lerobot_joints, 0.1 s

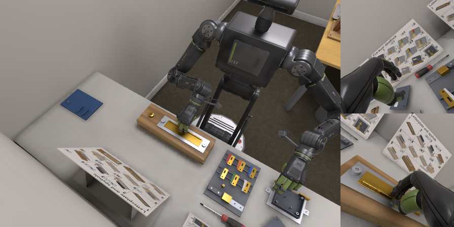R joints 24 21 -43 127 -5 -98 49, 446 -106 87, 19 -3 -98, 98 -9 19, 2, tips 14 36 124, 24 52 125, 5 53 125, -10 43 56, -22 42 51. L joints 1 59 -3 120 30 -43 33, 512 343 159, 50 -3 -86, -86 8 -50, 32, tips 15 -23 125, 24 -71 125, 6 -71 125, -10 -40 66, -22 -39 60. Torso joints 467. Base. Camera 948 89 1007, -49 -28 -83, -53 85 3
{"right_j1.pos": 23.6, "right_j2.pos": 21.3, "right_j3.pos": -42.7, "right_j4.pos": 126.8, "right_j5.pos": -5.1, "right_j6.pos": -97.8, "right_j7.pos": 49.4, "right_grip.pos": 2, "right_thumb_x.pos": 13.9, "right_thumb_y.pos": 35.7, "right_thumb_z.pos": 124.2, "right_index_x.pos": 23.9, "right_index_y.pos": 51.6, "right_index_z.pos": 125.0, "right_middle_x.pos": 4.8, "right_middle_y.pos": 53.0, "right_middle_z.pos": 124.7, "right_ring_x.pos": -10.1, "right_ring_y.pos": 42.6, "right_ring_z.pos": 55.8, "right_little_x.pos": -21.9, "right_little_y.pos": 41.6, "right_little_z.pos": 50.6, "left_j1.pos": 1.5, "left_j2.pos": 59.1, "left_j3.pos": -2.7, "left_j4.pos": 120.4, "left_j5.pos": 30.2, "left_j6.pos": -43.5, "left_j7.pos": 33.0, "left_grip.pos": 34, "left_thumb_x.pos": 14.7, "left_thumb_y.pos": -23.3, "left_thumb_z.pos": 124.6, "left_index_x.pos": 23.8, "left_index_y.pos": -70.6, "left_index_z.pos": 125.3, "left_middle_x.pos": 5.8, "left_middle_y.pos": -70.7, "left_middle_z.pos": 125.3, "left_ring_x.pos": -9.8, "left_ring_y.pos": -40.1, "left_ring_z.pos": 65.8, "left_little_x.pos": -21.6, "left_little_y.pos": -39.4, "left_little_z.pos": 59.5, "t1.pos": 467.3, "forward.pos": 0.0, "left.pos": 0.0, "turn_left.pos": 0.0}

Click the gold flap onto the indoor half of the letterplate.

{"right_j1.pos": 23.7, "right_j2.pos": 21.3, "right_j3.pos": -42.7, "right_j4.pos": 126.5, "right_j5.pos": -5.2, "right_j6.pos": -97.5, "right_j7.pos": 49.4, "right_grip.pos": 6, "right_thumb_x.pos": 13.9, "right_thumb_y.pos": 33.1, "right_thumb_z.pos": 124.2, "right_index_x.pos": 23.9, "right_index_y.pos": 54.7, "right_index_z.pos": 125.1, "right_middle_x.pos": 4.8, "right_middle_y.pos": 56.1, "right_middle_z.pos": 124.8, "right_ring_x.pos": -10.6, "right_ring_y.pos": 42.1, "right_ring_z.pos": 56.4, "right_little_x.pos": -21.1, "right_little_y.pos": 40.7, "right_little_z.pos": 51.3, "left_j1.pos": 1.5, "left_j2.pos": 59.1, "left_j3.pos": -2.7, "left_j4.pos": 120.4, "left_j5.pos": 30.2, "left_j6.pos": -43.5, "left_j7.pos": 33.0, "left_grip.pos": 34, "left_thumb_x.pos": 14.8, "left_thumb_y.pos": -22.6, "left_thumb_z.pos": 124.6, "left_index_x.pos": 23.9, "left_index_y.pos": -70.5, "left_index_z.pos": 125.3, "left_middle_x.pos": 5.8, "left_middle_y.pos": -71.2, "left_middle_z.pos": 125.3, "left_ring_x.pos": -9.8, "left_ring_y.pos": -39.9, "left_ring_z.pos": 65.4, "left_little_x.pos": -21.5, "left_little_y.pos": -39.5, "left_little_z.pos": 59.5, "t1.pos": 467.2, "forward.pos": 0.1, "left.pos": 0.1, "turn_left.pos": 0.0}
